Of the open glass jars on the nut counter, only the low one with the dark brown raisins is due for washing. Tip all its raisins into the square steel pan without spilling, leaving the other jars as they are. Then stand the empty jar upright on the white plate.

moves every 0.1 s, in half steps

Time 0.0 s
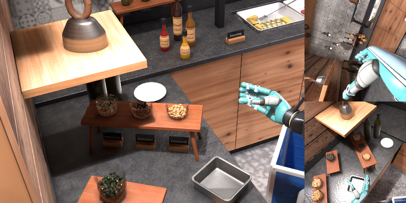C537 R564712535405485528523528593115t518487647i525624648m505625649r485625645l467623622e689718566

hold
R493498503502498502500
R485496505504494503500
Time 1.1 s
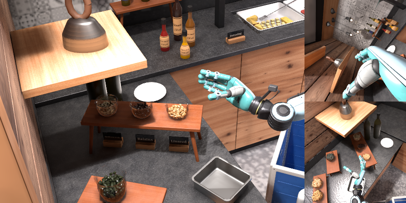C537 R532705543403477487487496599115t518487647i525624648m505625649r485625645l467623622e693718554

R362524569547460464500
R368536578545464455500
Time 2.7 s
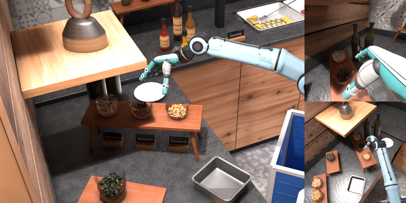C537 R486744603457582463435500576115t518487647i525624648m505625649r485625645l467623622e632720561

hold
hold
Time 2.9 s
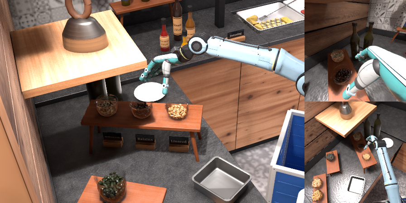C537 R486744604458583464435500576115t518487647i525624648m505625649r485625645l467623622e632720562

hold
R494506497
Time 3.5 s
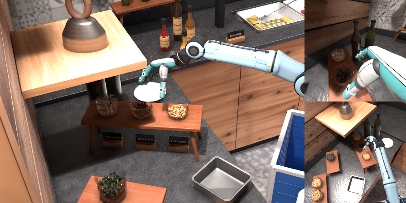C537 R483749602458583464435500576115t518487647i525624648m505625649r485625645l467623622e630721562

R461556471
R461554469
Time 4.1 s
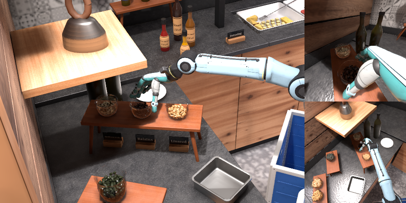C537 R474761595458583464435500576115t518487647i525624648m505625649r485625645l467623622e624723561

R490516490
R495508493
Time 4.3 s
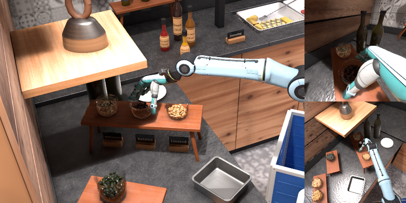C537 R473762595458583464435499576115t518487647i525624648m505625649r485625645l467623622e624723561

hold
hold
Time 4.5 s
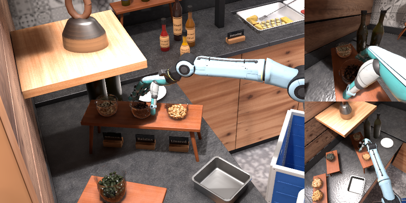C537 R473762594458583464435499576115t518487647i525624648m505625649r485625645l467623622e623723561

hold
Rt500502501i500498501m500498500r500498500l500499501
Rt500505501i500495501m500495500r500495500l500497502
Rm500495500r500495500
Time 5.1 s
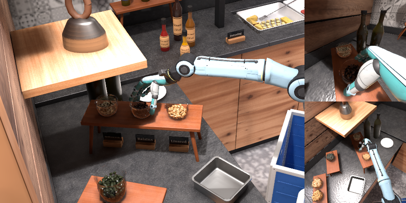C537 R473762594458583464435499576106t518495648i525617649m505618649r485619645l467617625e623723560

Rt500505500i500496500m500495500r500495500l500495502
Rt500505500i500496500m500495500r500495500l500495502
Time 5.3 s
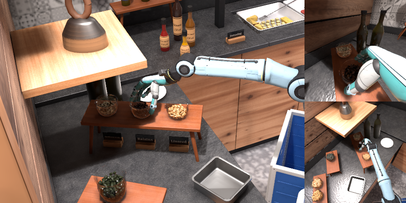C537 R473762594458583464435499576100t518497648i525614650m505615649r485615645l467612628e623723560

Rt500505500i500496500m500495500r500495500l500495502
Rt500505500i500496500m500495500r500495500l500495502
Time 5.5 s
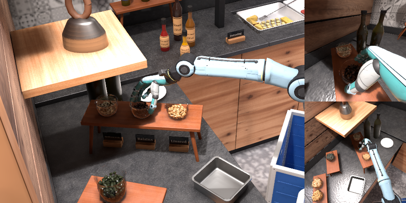C537 R473762594458583464435499576093t518501648i525612649m505612649r485612645l468607629e623723560

Rt500505500i500496500m500495500r500495500l499495501
Rt500505500i500496500m500495500r500495500
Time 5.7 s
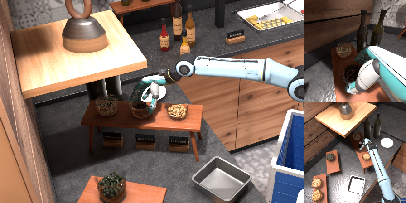C537 R473762594458583464435499576089t518503648i525610649m505609649r485609645l467603631e623723560

Rt499500500i500501500m500495500r500495500l500497500
Rt500499500m500495500r500495500l500497499
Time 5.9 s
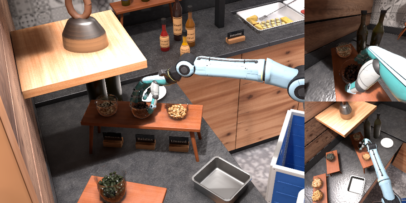C537 R473762594458583464435499576088t518502648i525610649m505606649r485606645l467602630e623723560

Rm500495500r500495500l500496500
Rt500506500i500498500m500499500r500498500l500504500
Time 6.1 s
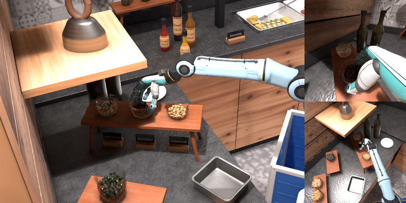C537 R473762594458583464435499576088t518502648i525611649m505605649r485603645l467600630e623723560

Rt500519501i500492501m500497500l500506500
Rt501530498i500486500m500493499
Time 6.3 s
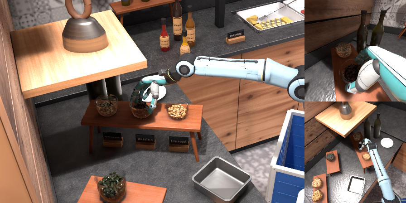C537 R473762594458583464435499576085t518505648i525610650m505606649r485603645l467605630e623723560

Rt501533498i500484501m500491499
Rt501532497i499482500m500489499
Ri499481500m500488499r500499500l500499500
hold
Rl500499500
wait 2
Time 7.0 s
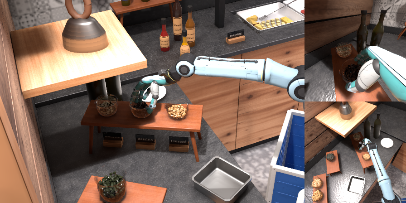C537 R473762594458583464435500576083t518507648i525609649m505606649r485602645l467604630e623723560

R500492500
R502482498
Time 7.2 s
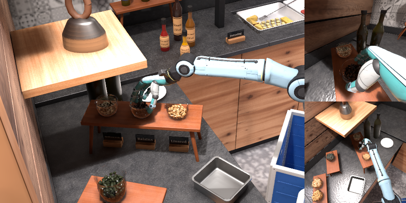C537 R473762594458583464435500576083t517507648i525609649m504606649r485602645l467604630e623723561

R505462495
R514442490
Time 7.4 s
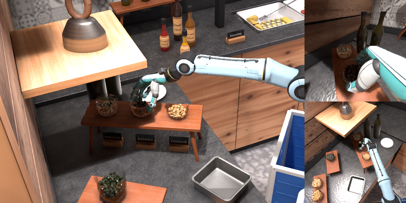C537 R473759594458583464435500576083t517507648i525609649m504606649r485602645l467604630e623723560

R530424481
R548414468
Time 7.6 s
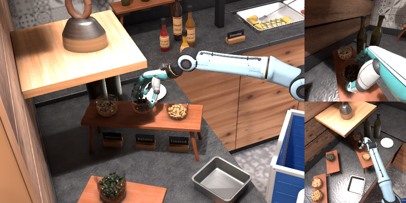C537 R476753592458583464435500576083t517507648i525609649m504606649r485602645l467604630e625723560

R571414454500502500500
R588422441
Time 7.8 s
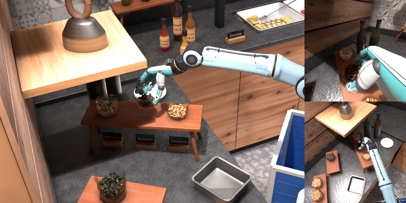C537 R481746588457583465436500577083t517507648i525609649m504606649r485602645l467604630e629721558

R604436431500504500500
R615452427500504500500
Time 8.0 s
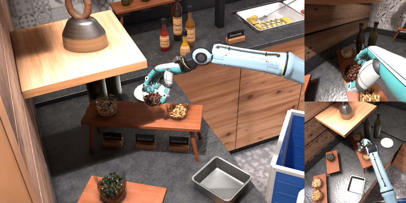C537 R490741582456583465437499577083t517507648i525609649m504606649r485602645l467604630e638718554

R621470426500506500500
R623486424500506500500
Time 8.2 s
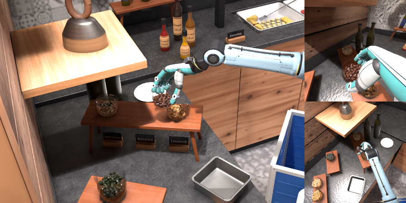C537 R499739576455583466438499578083t517507648i525609649m504606649r485602645l467604630e648715551

R625502425500506500500
R625516427500506500500t503531497
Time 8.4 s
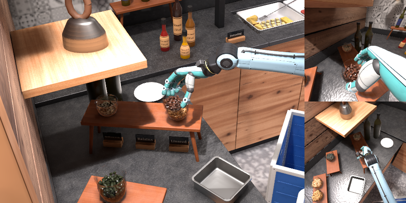C537 R509739570454583467440499580083t517507648i525609649m504606649r485602645l467604630e659714548

R624530431504504499500
R620542432508500499500
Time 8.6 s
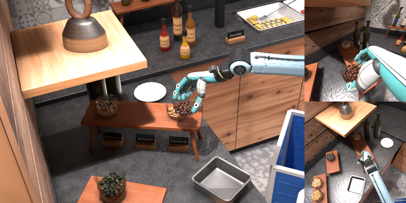C537 R519742564454583469441498581083t517507648i525609649m504606649r485602645l467604630e671714546

R615554435519490495500
R606564440530480493500
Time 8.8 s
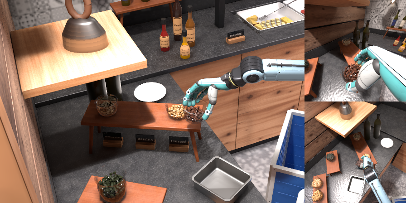C537 R529747559455585472439494579083t518507648i525609649m504606649r485602645l467604630e681715545

R593572446539472489500
R581574454545468488500
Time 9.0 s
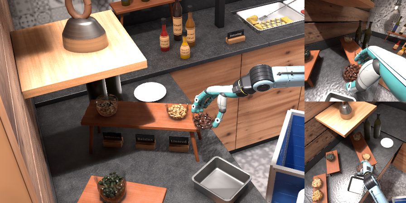C537 R536753555459589479433487573083t518507648i525609649m504606649r485602645l467604630e690716545

R566578461547466486500
R555578467547464486500
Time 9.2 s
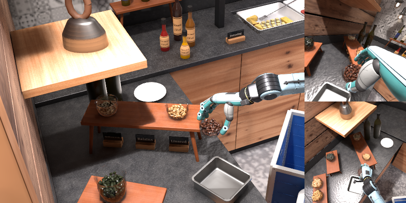C537 R542760552464593487426480564083t518507648i525609649m504605649r485602645l467604630e695717547

R543580473548464484500
R535582476546464484500
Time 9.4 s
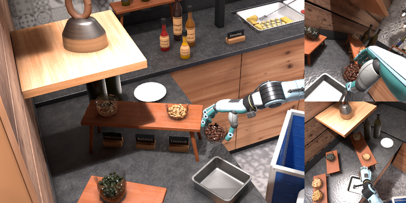C537 R545765551468595494420476555083t518507648i525609649m504605649r485602645l467604630e698718548

R526584480543466485500
R521584483539468487500
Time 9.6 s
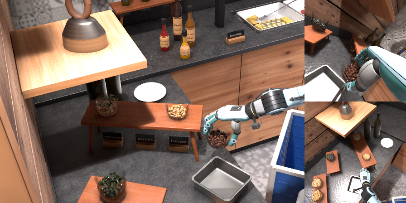C537 R548773549473596506413473541083t518507648i525609649m504605649r485602645l467604630e699719549

R514582488533472488500
R509572494526478490500
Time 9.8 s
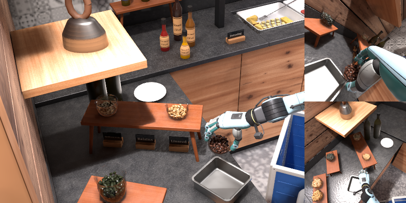C537 R549780548476596513409473532083t518507648i525609649m504605649r485602645l467604630e699719550

R505556497
R502540498509494497500
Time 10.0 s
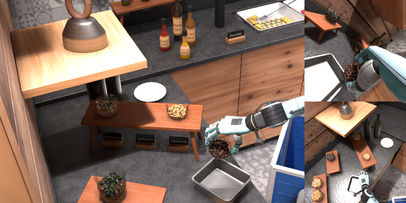C537 R549785548477596516408473527083t518507648i525609649m504605649r485602645l467604630e698719550

hold
hold
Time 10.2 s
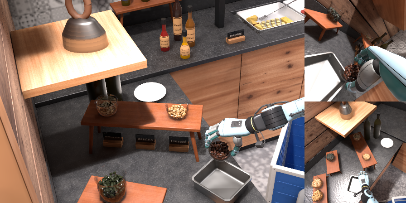C537 R549787548477596517407473527083t519507648i525609649m504605649r485602645l467604630e698719550

hold
hold
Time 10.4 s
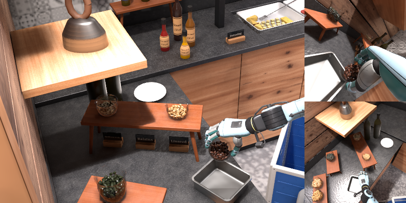C537 R549787548477596517407473527083t519507648i525609649m504605649r485602645l467604630e698719550

hold
hold
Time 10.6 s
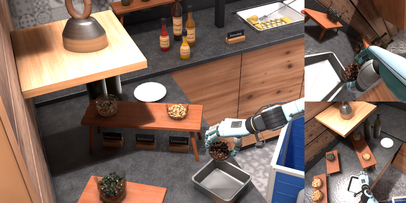C537 R549787548477596517407473527083t519507648i525609649m504605649r485602645l467604630e698719550

hold
R498500498504496499500
R497504495510494500500
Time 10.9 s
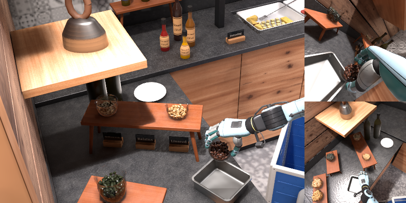C537 R549787548477596517407473526083t519507648i525609649m504605649r485602645l467604630e698719550

R492508490522488500500t500531497m501488499
R488510486533482500500
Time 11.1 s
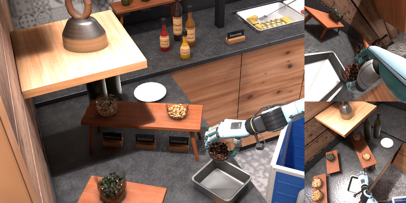C537 R549788548477595521407472522083t518507648i525609649m504605649r485602645l467604630e697719551

R487512479543478500500
R486514475551474497500
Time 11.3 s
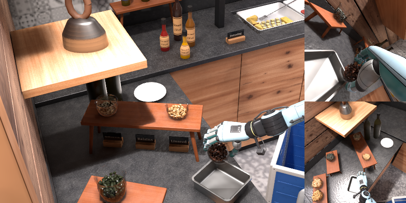C537 R548788547476592530405471514083t518507648i525609649m505605649r485602645l467604630e695719552

R487514471555474498500
R489512470558474496500
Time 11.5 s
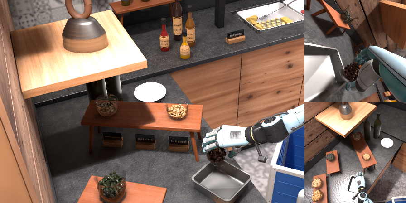C537 R546790545474587542404470502083t518507648i525609649m505605649r485602645l467604630e692719553

R493508470556476496500
R495506473554478495500
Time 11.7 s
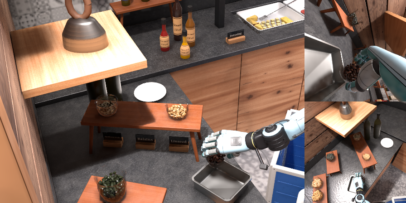C537 R546790543472579554404472491083t518507648i525609649m505605649r485602645l467604630e690719553

R498504475549482497500
R500502478547484496500
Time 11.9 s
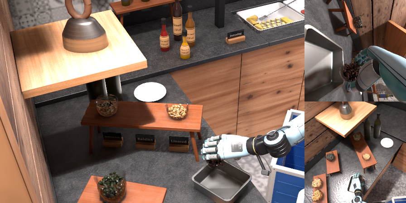C537 R545790542470573561405475484083t518507648i525609649m505605649r485602645l467604630e687719554

R500502480545486496500
R499502482544488494500
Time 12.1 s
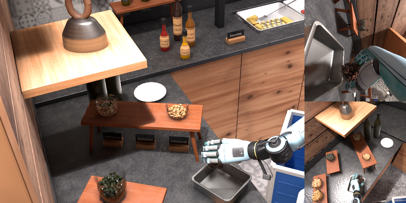C537 R545790540467563571405480475083t518507648i525609649m505605649r485602645l467604630e685719554

R501502482540490495500
R501502482540490495500
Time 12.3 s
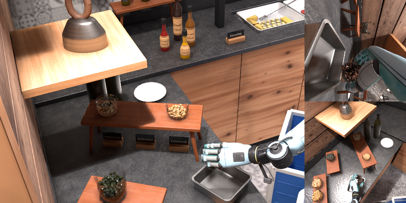C537 R545790539467557575406483471083t518507648i525609649m505605649r485602645l467604630e682719553

R503502482540490495500
R501502482540492493500
